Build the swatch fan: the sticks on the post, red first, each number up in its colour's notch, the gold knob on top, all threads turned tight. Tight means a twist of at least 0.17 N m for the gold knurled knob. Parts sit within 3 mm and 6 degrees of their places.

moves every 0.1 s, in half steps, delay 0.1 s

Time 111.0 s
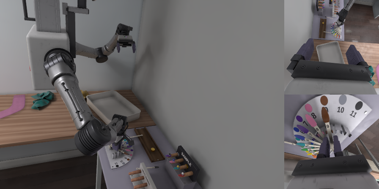C526 R493690457500600500452500413014e475613385 L488577563526560424405504470094e433610631

R513450522501432490504
R516460529502410488500
R518476531498402488500
R517488533494398485500e524498518
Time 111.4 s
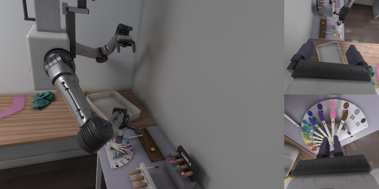C526 R497681462507600502503502400018e477609385 L488577563526560424405504470094e433610631

R517494533494398483500
R518496531490398482500
R518498531488398482500
R517500533487400480500
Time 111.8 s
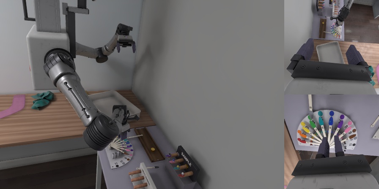C526 R500680469517598505571492430018e482610389 L488577563526560424405504470094e433610631

R519500533483400479500e525498524
R518498531479400479500e527496526
R520498531477402476500e527496526
R517500533475402476500e526496528
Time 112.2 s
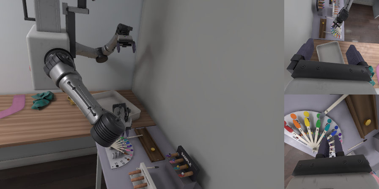C526 R504680476527596509596473499018e487610394 L489577563526560424405504470094e433610631

R517498533473404478500
R517498533471404476500
R518500531469404475500
R518500531465406475500
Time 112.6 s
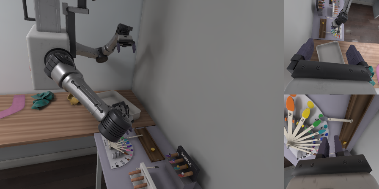C526 R508680483537592512565465568018e492609400 L489577563526560424405504470094e433610631

R517500533464408473500e531486539
R518504531464412473500e532482541
R516506529463418475500
R513508522469434479500
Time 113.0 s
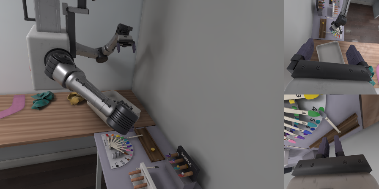C526 R512680490546588515500483599018e499606408 L488577563526560424405504470094e433610631

R510510518476452484500
R505512509485472490500
R501510504495488495500
hold
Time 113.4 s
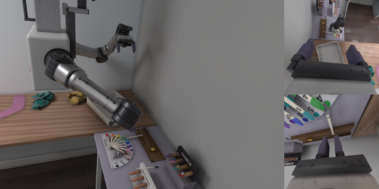C526 R514682493550585517469500595018e502604414 L488577563526560424405504470094e433610631

R500502500500500500500
hold
hold
R508510503
R517522507
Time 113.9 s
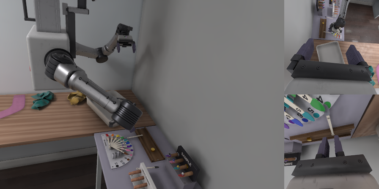C526 R514683493550585517468500595018e502605414 L488577563526560424405504470094e433610631

R529536510
R536546513
R533544511
R525532508
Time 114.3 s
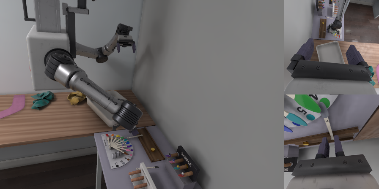C526 R521692496550585517468500595018e503608418 L488577563526560424405504470094e433610631

R516520504
R508510503
hold
hold
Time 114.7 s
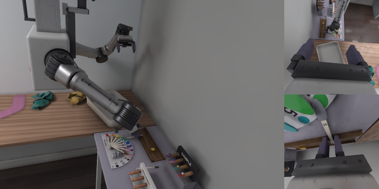C526 R524695497550585517468500595018e503610421 L488577563526560424405504470094e433610631

R500500498500500500482
hold
hold
hold
hold
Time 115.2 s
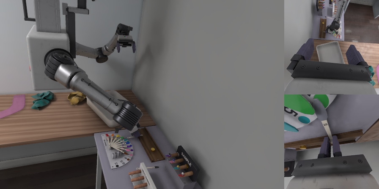C526 R524695496550585517468500595008e503610421 L488577563526560424405504470094e433610631

hold
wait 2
R504500503
R510498503
R514498504
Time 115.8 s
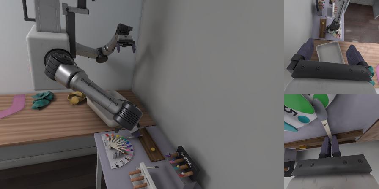C526 R524695497550585517468500595007e503610421 L488577563526560424405504470094e433610631

R513494506
R508486503
R500474498500508500500
R490458484500536500500
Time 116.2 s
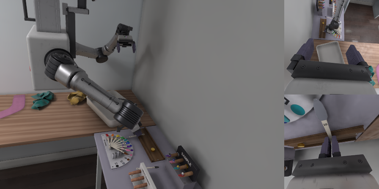C526 R526693497550585516469500595007e504609422 L488577563526560424405504470094e433610631

R484448471500566502500e502492500
R477458462499586504500
R473474460500596502500
R468488457500600502500
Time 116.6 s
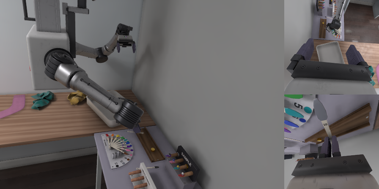C526 R522684491550586491519499598007e504608421 L489577563526560424405504470094e433610631

R466492457500602502500
R466494459499602504500e493526509
R463496462500602502500
R463498464502602502500
